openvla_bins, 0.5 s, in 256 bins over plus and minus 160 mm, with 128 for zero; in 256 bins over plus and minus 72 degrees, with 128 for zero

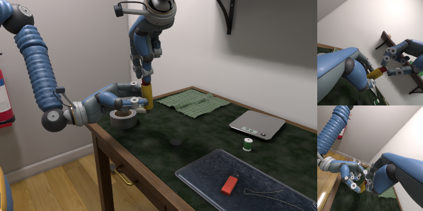R -46 -110 790, 4 86 50, -33 -46 82, 18, tips 27 53 198, 42 96 200, 11 97 199, -19 69 90. L -54 -28 843, 98 6 -17, -18 50 -85, 30, tips 26 -46 198, 42 -101 200, 11 -101 199, -19 -69 90. Camera 482, 0 -92 -40

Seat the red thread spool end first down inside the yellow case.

129 135 132 128 128 128 4 128 128 128 128 128 128 128 128 128 128 128 128 128 128 128 128 128 128 24 129 128 128 128 128 128 128 128 128 128 128 128
